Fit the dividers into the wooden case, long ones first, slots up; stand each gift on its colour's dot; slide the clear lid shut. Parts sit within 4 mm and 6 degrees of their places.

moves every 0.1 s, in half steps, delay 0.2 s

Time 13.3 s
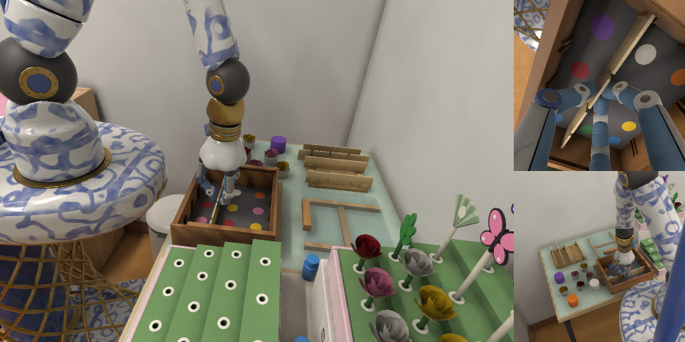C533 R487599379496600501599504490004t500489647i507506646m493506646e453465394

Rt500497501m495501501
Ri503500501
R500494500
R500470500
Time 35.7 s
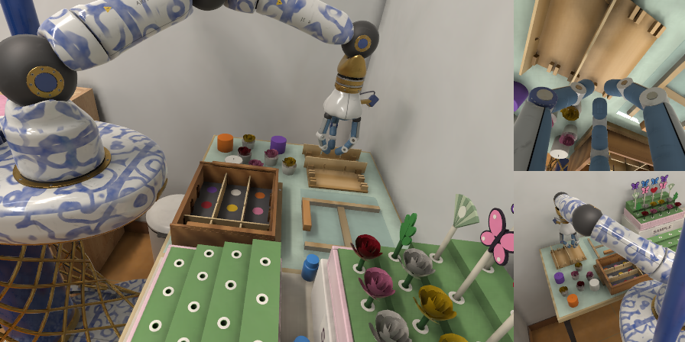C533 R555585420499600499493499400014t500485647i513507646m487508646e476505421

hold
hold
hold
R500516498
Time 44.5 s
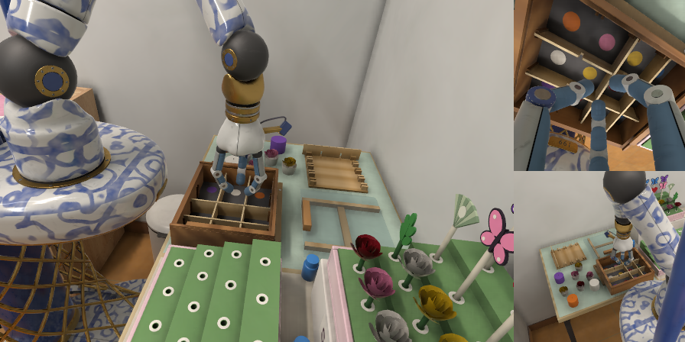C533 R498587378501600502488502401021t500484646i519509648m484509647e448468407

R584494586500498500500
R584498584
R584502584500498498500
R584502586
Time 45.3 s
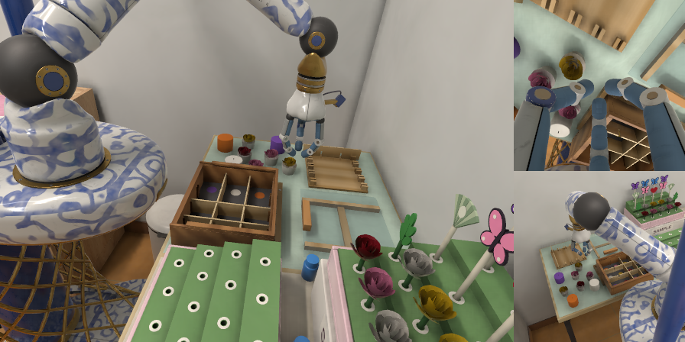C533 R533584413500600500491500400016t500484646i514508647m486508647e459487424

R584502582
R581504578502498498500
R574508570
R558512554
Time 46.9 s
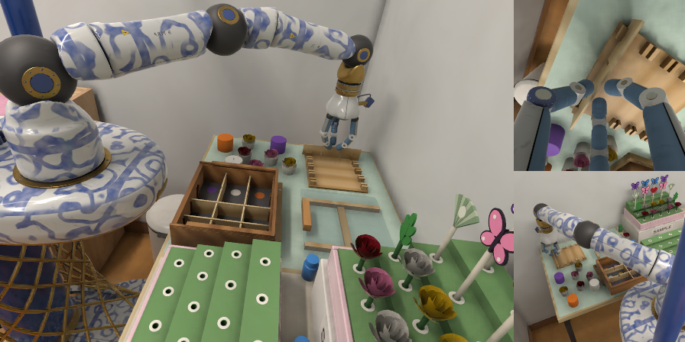C533 R562595442501600500493500400013t500485647i512507647m487507647e484524419

Rt500506500i495497500m505497500
Rt500500499i499499500m505497500
Rt500505497i494496496m506496496
Rt500514492i483489488m516489488
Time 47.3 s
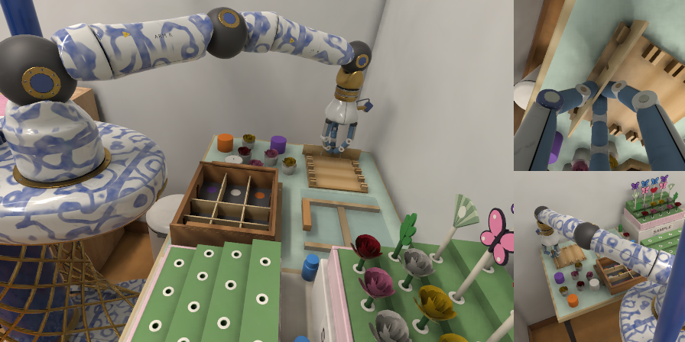C533 R562598442501600500493500400004t500489648i508505648m492505648e484525419

Rt500523486i475485479m524485479
R500494500t500524485i473484477m525484478
R500482500m526484477
R500468500
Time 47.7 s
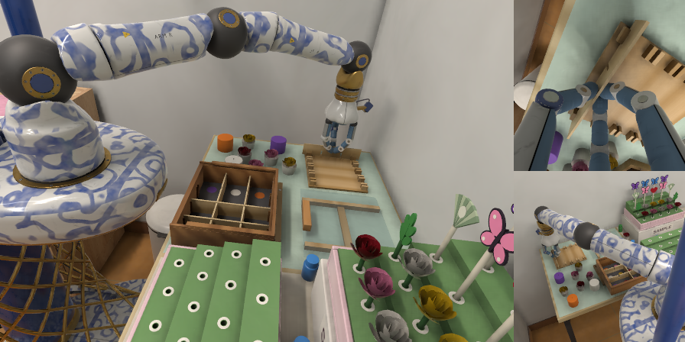C533 R562598442501600500493500400000t500491646i506504646m495504646e484525419

R500456500
R496450497
R488442488500498500500
R472440475500496502500
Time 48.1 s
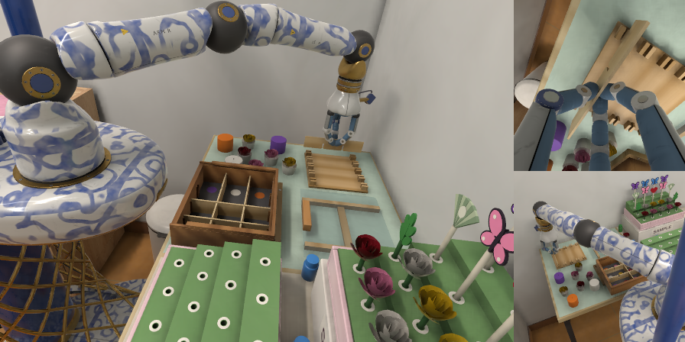C533 R562591442501600500493500400000t500491646i505504646m495504646e484522419

R448448455498494500500e437412537
R427462438498494500500e421402538
R414474430498492500500e421406526
R411486425498492502500
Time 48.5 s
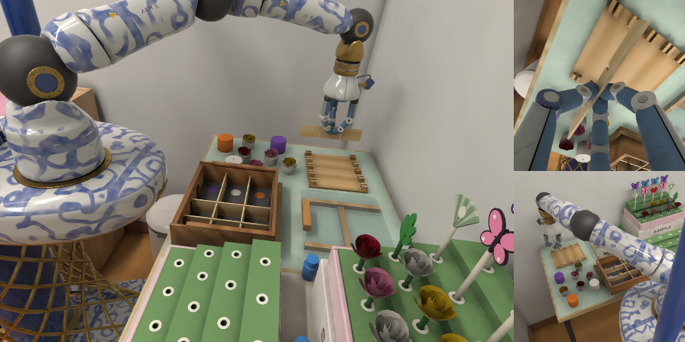C533 R554580435501600500496500400000t500491646i505504646m495504646e476508423

R410494427498492502500
R410498427498492502500
R411500425498492502500
R413500425498490502500
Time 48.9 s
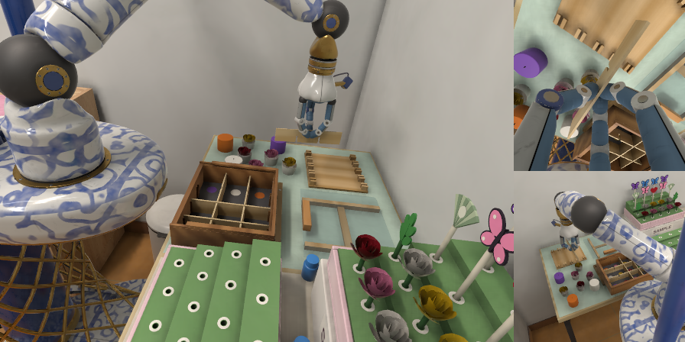C533 R535577420501600501501501400000t500491646i505504646m495504646e460489425

R413498425498490502500
R413498425498492502500e452450468
R413502425500492502500e455454464
R415506426500492502500
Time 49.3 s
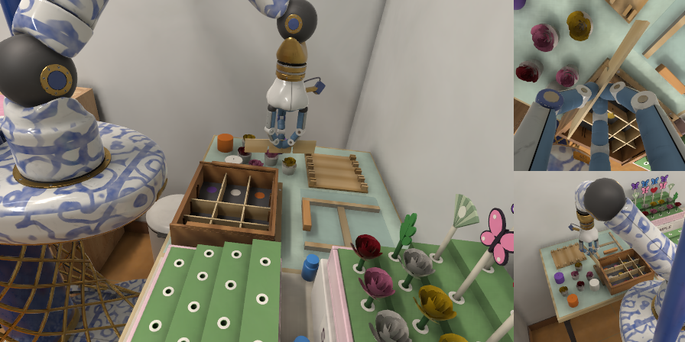C533 R517577404501600501508501400000t500491646i505504646m495504646e449476419

R424510433498492502500
R434514443498494502500
R452522458498496502500
R468528473
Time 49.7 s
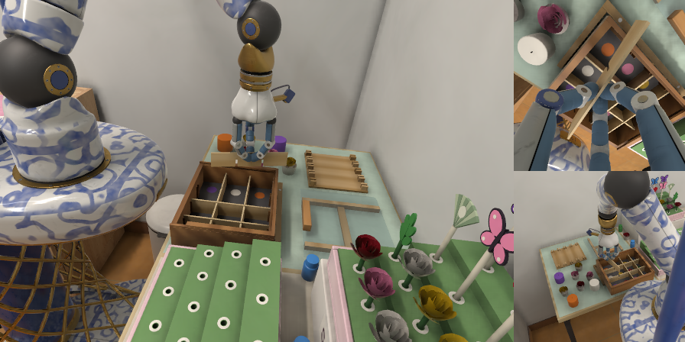C533 R500579390501600501514501401000t500491646i505504646m495504646e440466410

R486520486
hold
hold
hold
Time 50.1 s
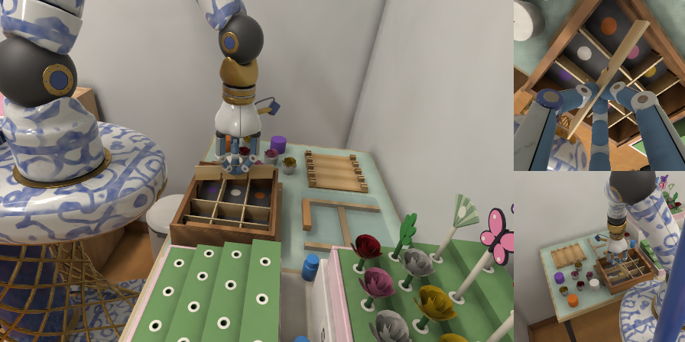C533 R494583385500600501515501401000t500491646i505504646m495504646e440464407

R500514500502500498500
R498528498505502497500
R498526498502514498500
R498514500500526500500
R500508500500532500500
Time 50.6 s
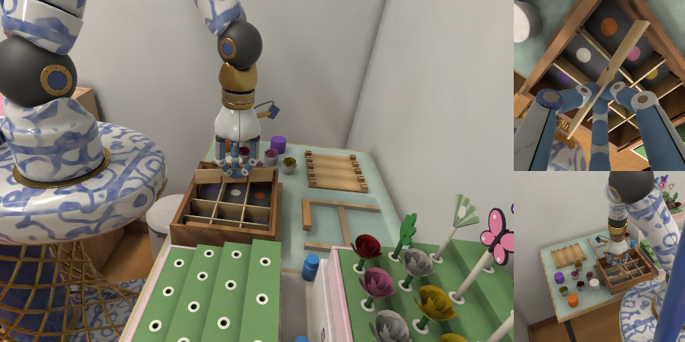C533 R494586385501600502514502401000t500491646i505504646m495504646e442465406

R500508500500532500500
R500506498500520500500
hold
hold
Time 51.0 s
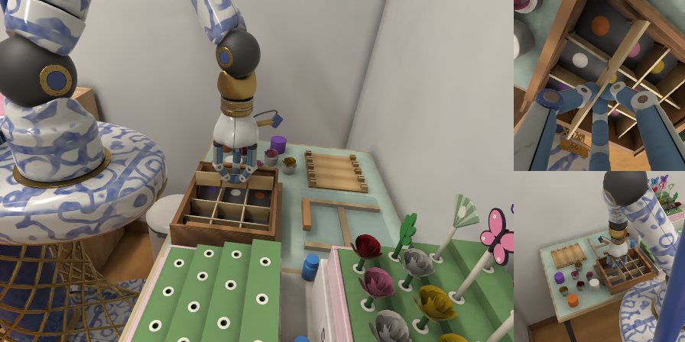C533 R494589385502600502493502400000t500491646i505504646m495504646e444467409

hold
R500504502
R500510502
R500518500502500500500
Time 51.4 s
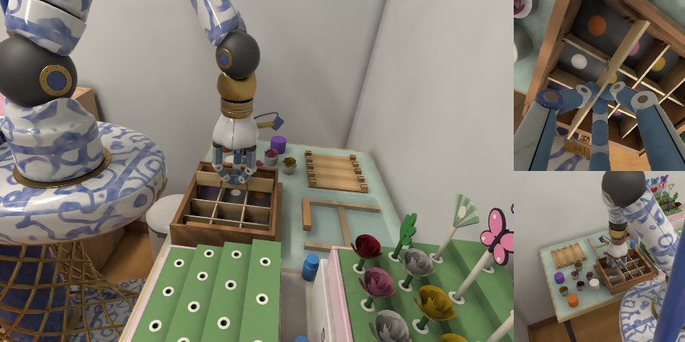C533 R494589385502600502490502400000t500491646i505504646m495504646e444467410

R500522500
R500528500
R500532500
R500530500
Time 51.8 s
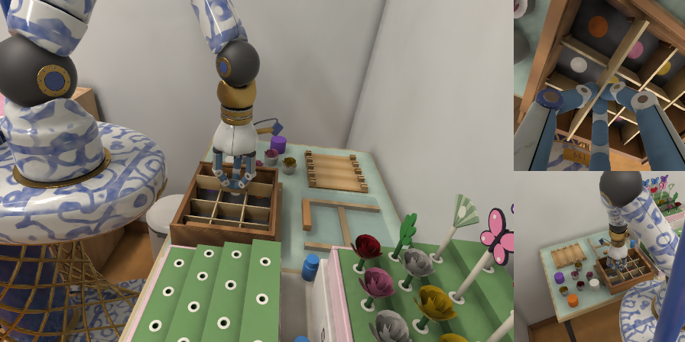C533 R494593385502600503490503401000t500491646i505504646m495504646e447469410

R498522500
R498510500e507508507
hold
hold
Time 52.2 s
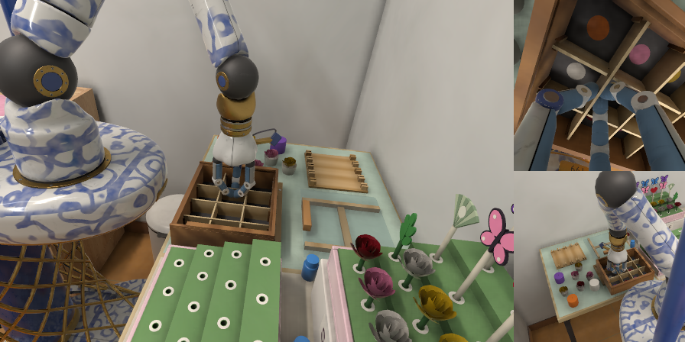C533 R494599385502600503490503401000t500491646i505504646m495504646e452471410

Rt500517490i480488484m520488484
Rt500506497i493495496m507495496
Rt500499500i501500500m499500500
Rt500499500i501501500m499500500
Rt500499500i501501500m499501500
Rt500499499i502501499m499501499
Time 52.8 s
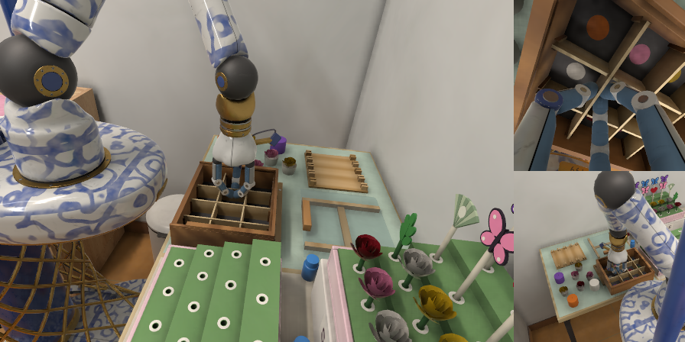C533 R494599385502600503490503401001t500489647i506504646m494505646e452472411

Rt500496499i506503500m495503499
Rt500495500i507503501m493503500
Ri509504501m492503501
Rt500500501i510504502m491503502
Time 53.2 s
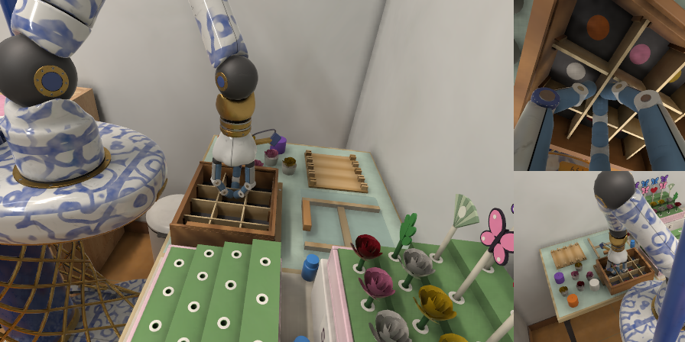C533 R494599385502600503490503401005t500487646i507505645m493505645e452472411

R500498500t500501500i510504503m490503503
R500474500i510503503m490503503
R502448502t500497500i512504503m488505503
R508436515500496500500t500491500i510505501m490505501
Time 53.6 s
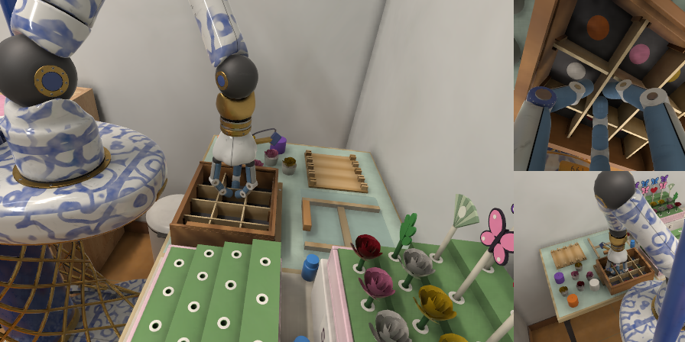C533 R494598385502600503490503400012t500484647i511508644m489507645e451472411

R516442537500492500500t500486500i509506500m491506500
R532464568498482500500t500483500i510507499m490507499
R542486592498476500500t500487500i508506499m492506499
R548500605498472500500t500492500
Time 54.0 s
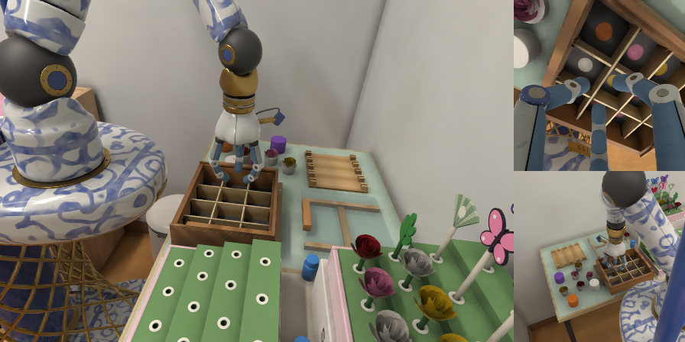C533 R496587389502600503493503400036t500476647i524513647m476513647e442467410

R548502607500472500500i503502500e508536550
R548500609500472500500
R549500609500472500500
R550502607502472500500
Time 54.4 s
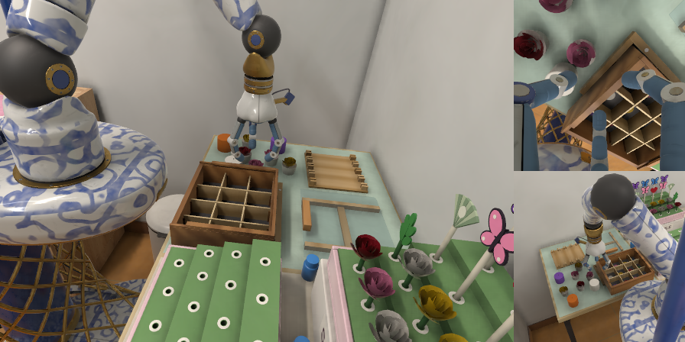C533 R505585409501600501512501401057t500463647i531518646m469518646e441472420

R548502607502472500500
R546502605502472500500
R545502598502474500500
R535512574502480500500e524546526
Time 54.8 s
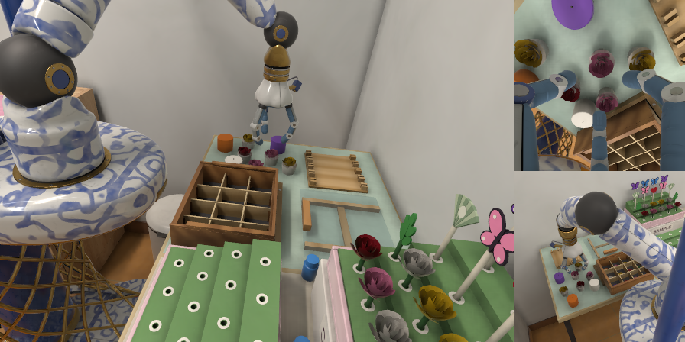C533 R515585432500600500532500405058t500463647i532519646m468519646e445481428

R523520548502486500500
R511516522
hold
R500500500
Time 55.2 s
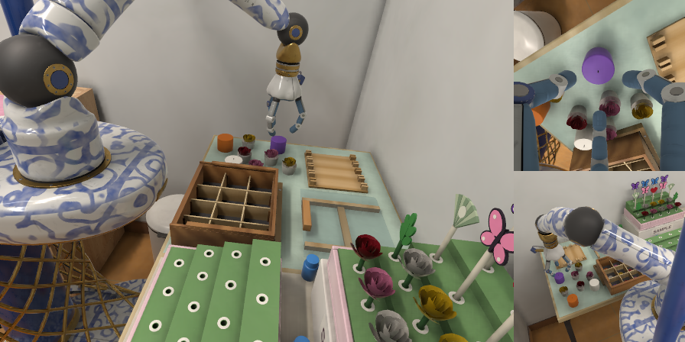C533 R522587448499600500546500411058t500463647i532519646m468519646e450491434

R500500500500500498500
R500500500
hold
R500500500
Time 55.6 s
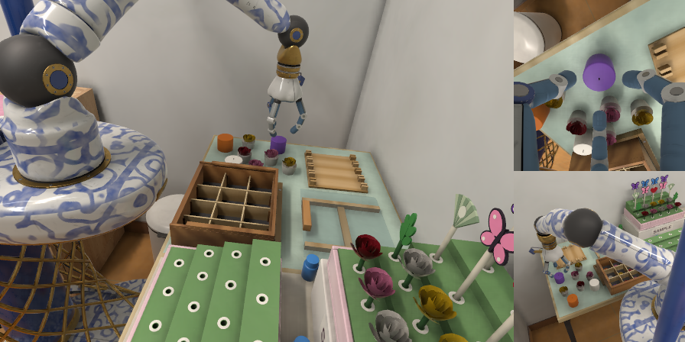C533 R523588449500600501547501412058t500463647i532519646m468519646e451491434

R502512500
R502526502
R502530502
R502528500t500503500i498499500m502499500
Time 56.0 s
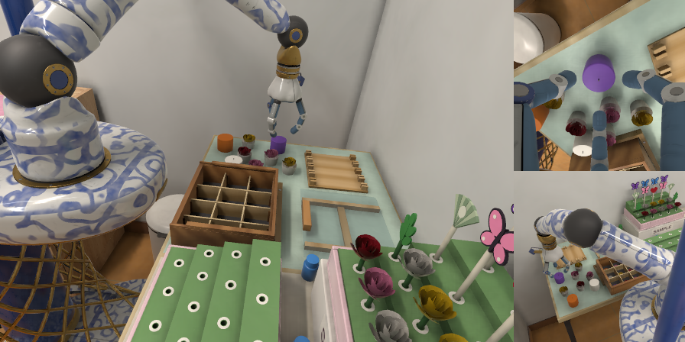C533 R523589449500600501547500412058t500463647i532519646m468519646e451492434

R500524500t500505500i496498500m504498500
R500522500t500505500
Rt500505500i496498500m503498500
R500504498t500505500i496497500m503497500
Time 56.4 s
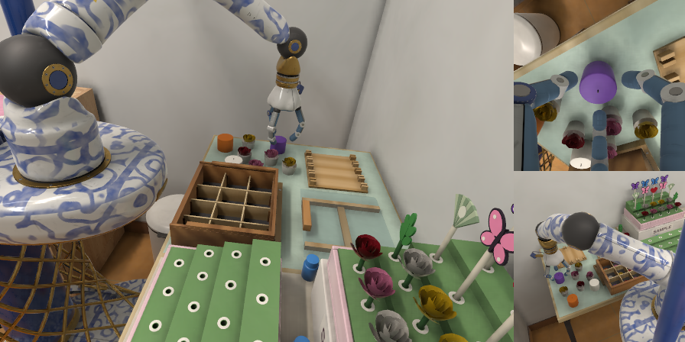C533 R523595449500600501547501412054t500465647i530518646m470518646e453495435

Rt500505500m503498500
Rt500505500i496497500m504498500
Rt500501500i496498500m504498500
R500498500t500504498i494497498m505497498
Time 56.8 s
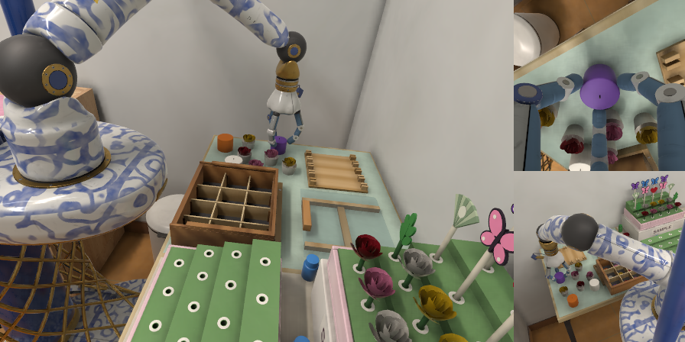C533 R523597449500600501547500412044t500471647i526515646m473515646e453495435

R500494502t500509496i488493495m511493495
R500480502t500514494i484490492m516490492
R500462500t500513495i484491493m516491493
R500446498
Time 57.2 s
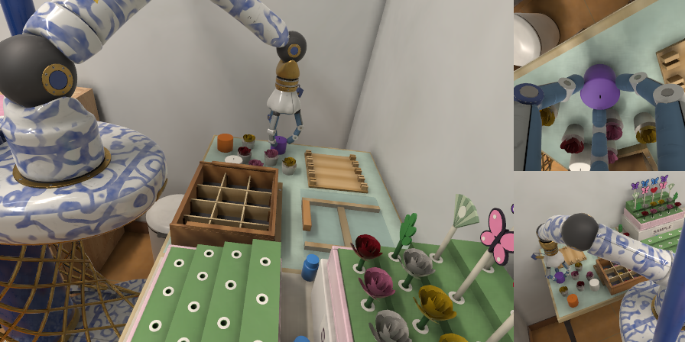C533 R523596449500600501547500412041t500473646i525514646m475515646e453495435

R498436498m515491494
R488436486
R477440468502498502500
R457456440503494505500e467444468
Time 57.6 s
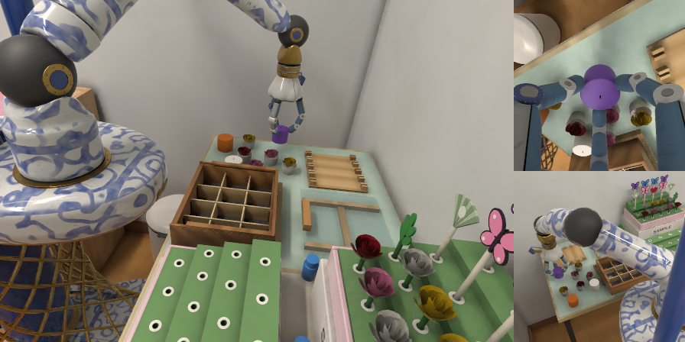C533 R523586449500600501547500412039t500473646i524514646m475514646e451490433

R440474420503492505500
R431488410503492505500
R430496408505494505500
R432500408505494505500
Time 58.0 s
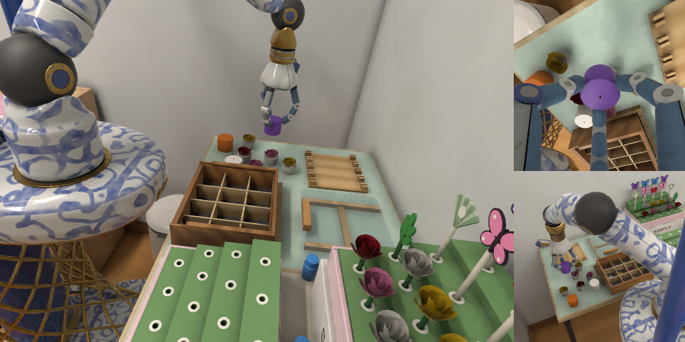C533 R515577438499600503550503413039t500473646i524514646m475514646e443478426

R430500406503492505500
R430498406503492505500
R430498408503492505500
R432502408503492505500e476468435
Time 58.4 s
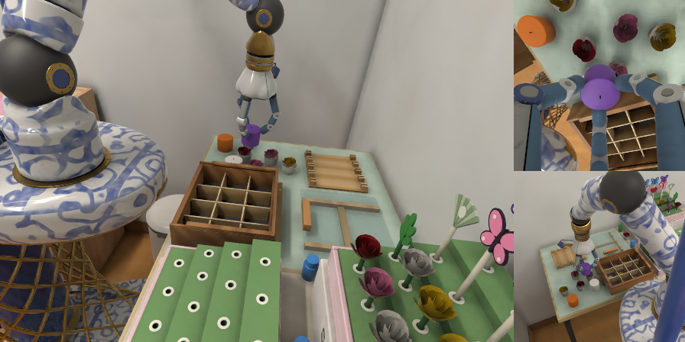C533 R502577421496600507553508416039t500473646i524514646m475514646e437466412

R437506415503492505500e481476440
R452512434501494504500
R467516454
R485512477500498502500
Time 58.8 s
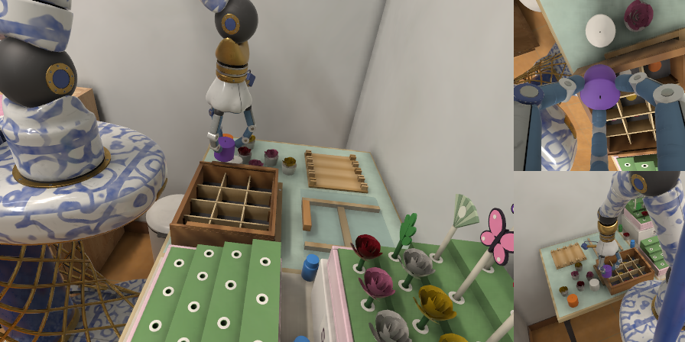C533 R485577400493599511558513420039t500473646i524514646m475514646e432458397

R495504493500500502500
hold
hold
R500514500
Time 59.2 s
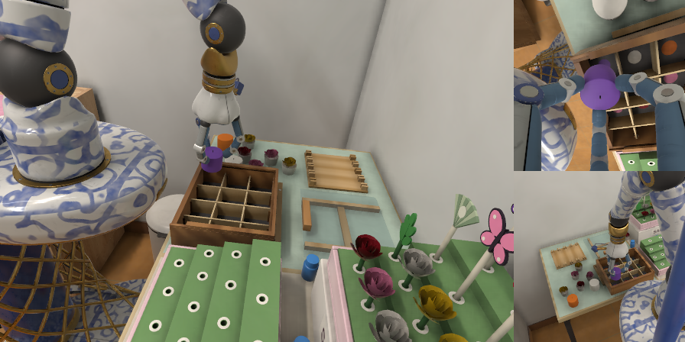C533 R481580394491599512559515421039t500473646i524514646m475514646e432458394

R498530500500500502500
R498540500
R498542500
R498538500
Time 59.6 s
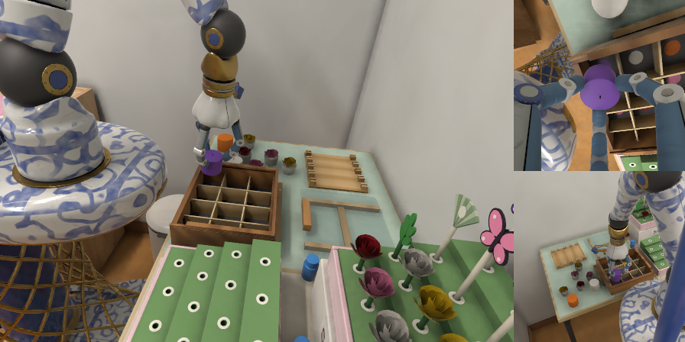C533 R481583394491599511559515421039t500473646i524514646m475514646e435459397

R500532500
R500526500
R500520500t500509497i488493495m512493496
R498510498t500503499i496497499m504498499
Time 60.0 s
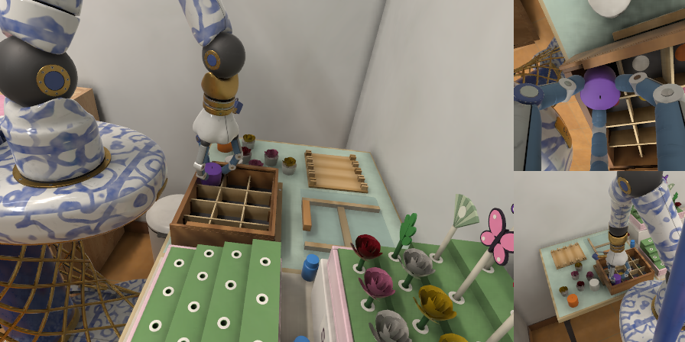C533 R481591394490599511559515421039t500473646i524514646m475514646e442463402

R500502498t500499500i501500500m499500500
Rt500499500i501501500m499501500
Rt500499500i501501500
hold
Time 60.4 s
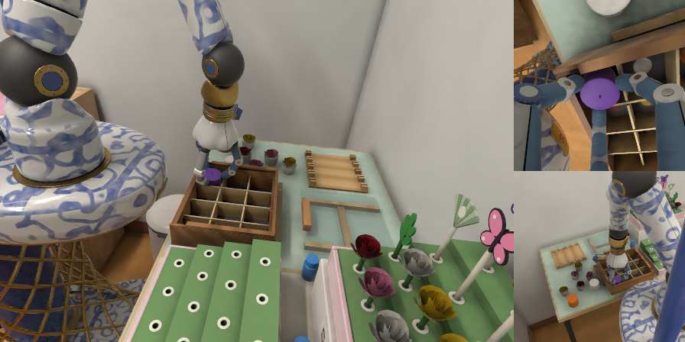C533 R481594394490599511559515421041t500473646i525514646m475515646e444464403

hold
hold
Rt500501500i498499500m503498500
Rt500503499i496498499m504498499
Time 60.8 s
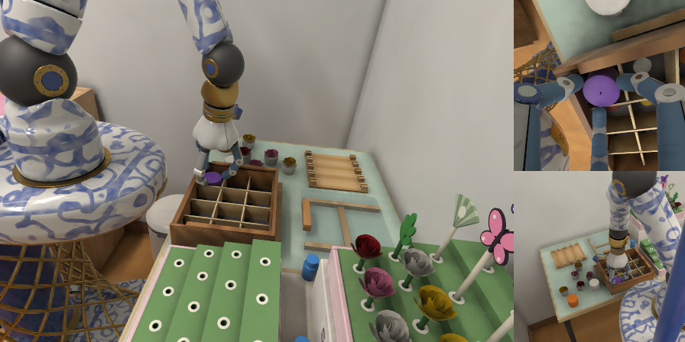C533 R481594394491599511559515421044t500471646i526515646m473515646e444464403

Rt500500501i500500501m500500501
Rt500501500i499499500m501499500
Rt500504499i494496498m506496498
Rt500501500i499499500m501499500
Rt500499500
Ri502502501
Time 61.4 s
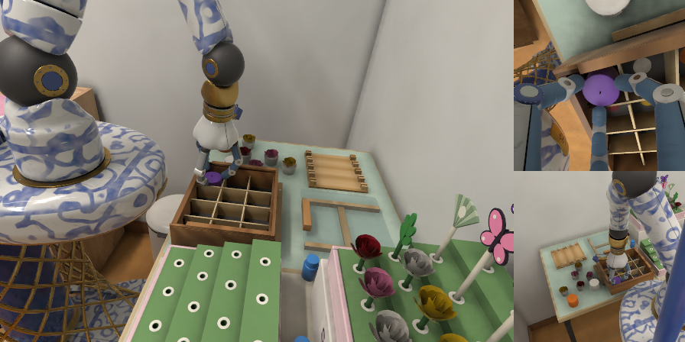C533 R481594394491599511559515421038t500473646i524513646m476514646e444464403

Rm499501501
R500492500
R502472500m500501501
R505456509500502500500t500495500i504502500m496503500
R505454529498508500500t500491501i508504500m492505500
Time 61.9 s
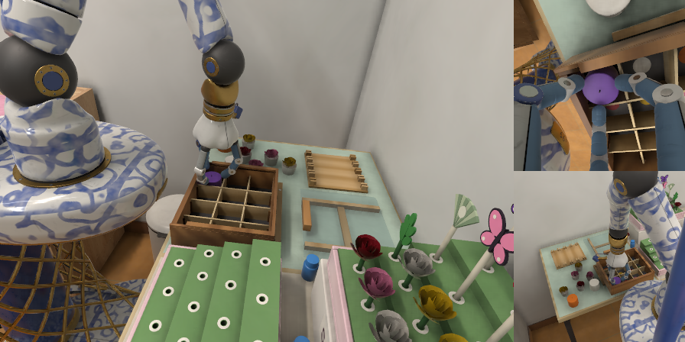C533 R481592394490599511559515421040t500472646i524514647m476514647e444464402

R505460556494514499500i507504500e450490510
R505472584492520497500t500495500e453500531
R504484602492526497500e460508546
R505492610492528497500e467518557
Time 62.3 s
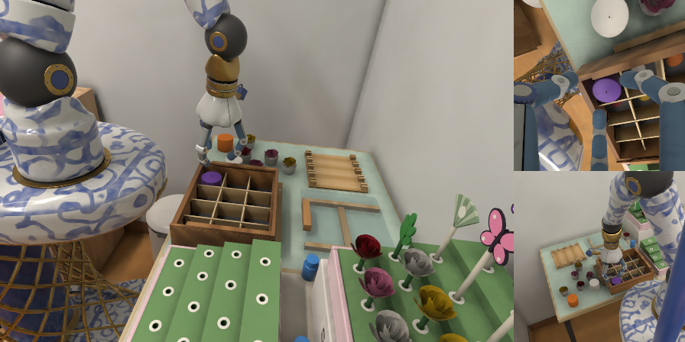C533 R482583402492599509553512416055t500464647i531518647m469518647e435460401

R506498612492528497500e470526564
R504502612495530495500e471532568
R503508606495528495500
R503514594497524495500
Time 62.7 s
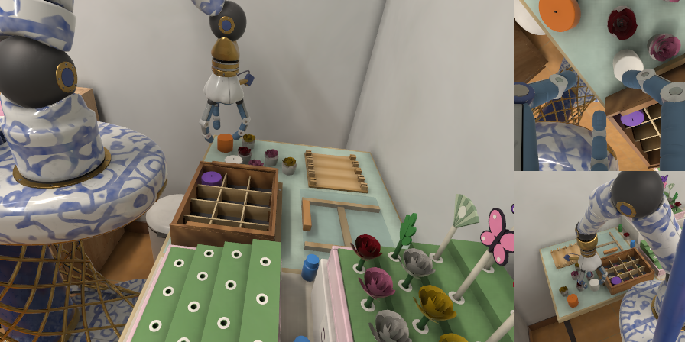C533 R483582425496600504535505407058t500463646i532518647m468519647e427464413

R504520576499520496500
R504526551498514498500
R502526529500508498500
R502516512500504498500
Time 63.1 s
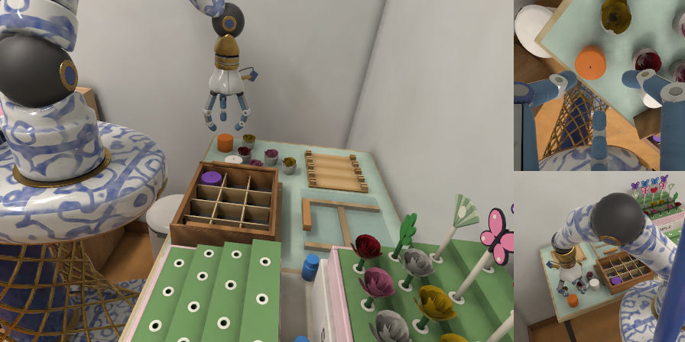C533 R484585444499600501519501402058t500463646i532518647m468519647e422472426

hold
R500500498
hold
hold
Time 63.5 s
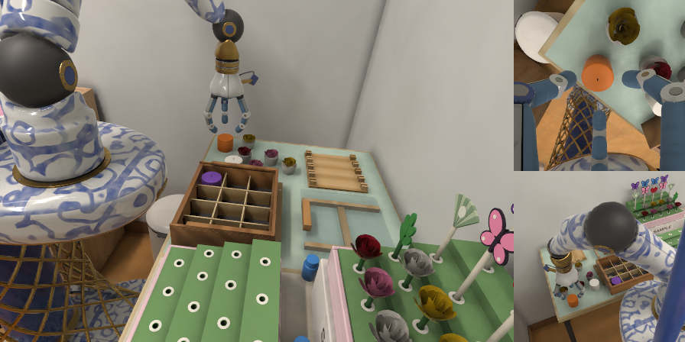C533 R484588446500600500517500401058t500463646i532518647m468519647e422475430

hold
R500514502
R500528502
R500532502
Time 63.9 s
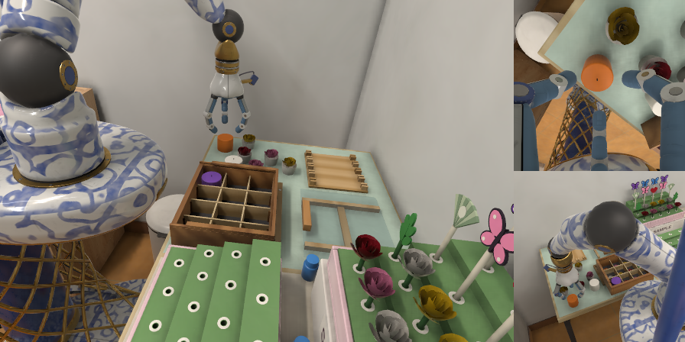C533 R484588446500600500517500401058t500463646i532518647m468519647e422475430

R498528500t500503500i497499500m503498500
R498524500t500505500i495497500m505497500
R500520500
R500512500t500505500i496497500m505497500
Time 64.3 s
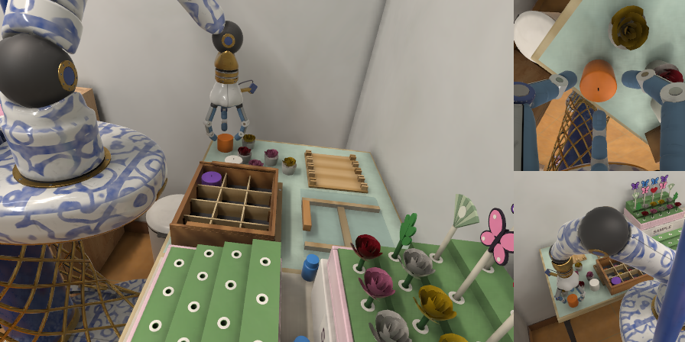C533 R484595446500600500517500401055t500465646i531518647m469518647e425478433

Rt500505500i495497500m505497500
Rt500505500m505497500
Rt500502500i498499500m505497500
Rt500503499i495497498m505497498
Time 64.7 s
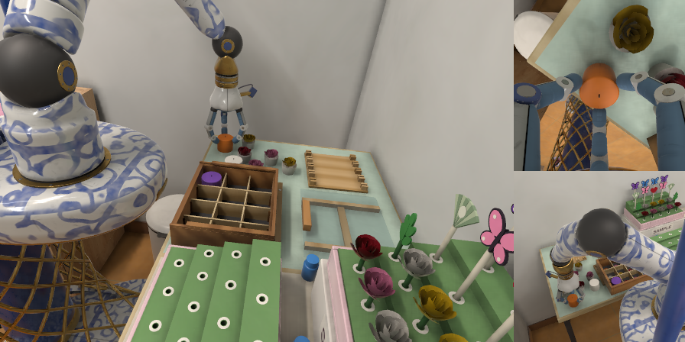C533 R484597447500600500517500401043t500470647i526515647m475515647e426479434

Rt500508497i489493495m511494495
R500496500t500510496i487493494m512493494
R500480500i487493495m512493495
R500462500t500511496i486492494m514492494
R500446500t500512495i484491493m515491493e479480480
